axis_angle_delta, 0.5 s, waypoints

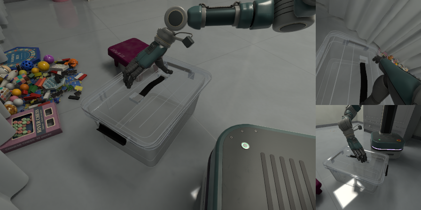R 437 -311 240, -1 0 -100, 75 66 -1, 96, tips 15 -36 106, 21 130 107, 4 131 108, -13 131 105, -31 125 83. Camera 275 211 666, 18 -68 -71, -97 -25 0

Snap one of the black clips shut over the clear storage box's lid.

position: 0.1 0.1 -2.6; rotation: 0.01 0.00 1.00 3.4; thumb: 0.0 0.0 0.0; index: 0.0 0.0 0.0; middle: 0.0 0.0 0.0; ring: 0.0 0.0 0.0; little: 0.0 0.0 -0.1
